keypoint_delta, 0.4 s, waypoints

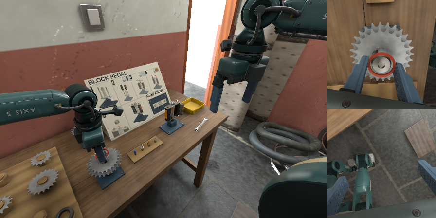R 187 205 333, 0 100 0, 91 0 41, 110. L -208 385 309, -1 100 1, 44 1 -90, 40. Base. Camera 509, 0 56 83, 100 0 0

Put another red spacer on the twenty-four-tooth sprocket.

L500510500495499509504500491 B500500500
